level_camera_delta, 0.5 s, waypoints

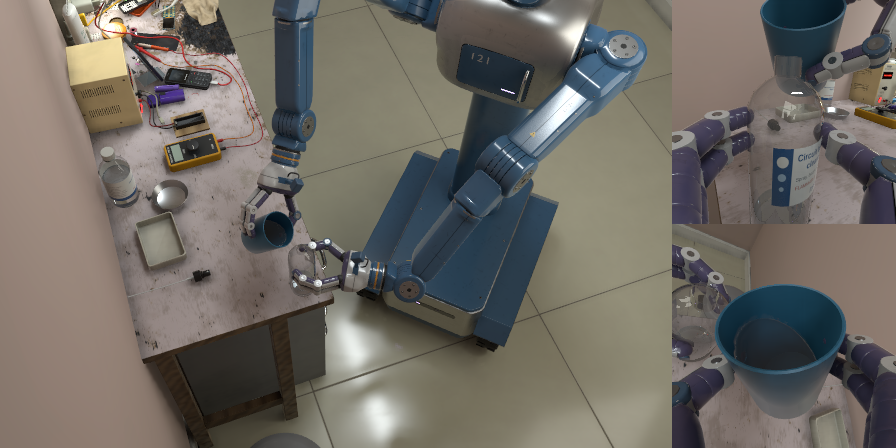R -135 1323 822, -25 62 -74, -79 -58 -22, 66, tips 0 -43 145, 12 41 147, -12 41 147. L -63 1396 791, -98 -6 17, 17 0 99, 50, tips 0 34 145, 12 -33 146, -12 -33 146. Camera 1507, 1 84 54, 100 -1 0

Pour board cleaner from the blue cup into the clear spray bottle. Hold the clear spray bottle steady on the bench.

R501499499500500500485t500522496i500482497m500483498 L500500500500500500485t500480495i500514497m500514497
